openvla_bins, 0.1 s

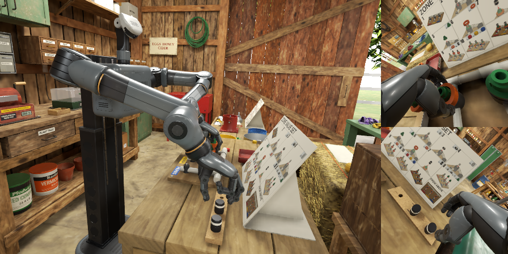R 73 182 578, -4 97 25, 100 4 4, 45, tips 16 16 124, 26 77 125, 6 77 125, -13 40 67. L 87 101 1010, -4 96 27, -99 0 -16, 51, tips 17 -12 123, 27 -80 124, 6 -80 125, -14 -43 56. Base. Camera 431, 4 -97 -25

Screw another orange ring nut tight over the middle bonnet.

128 128 128 128 128 128 118 128 128 128 128 128 128 128 128 128 128 128 128 127 128 128 128 167 139 97 128 128 128 128 128 128 128 128 128 128 128 128 128 128 128
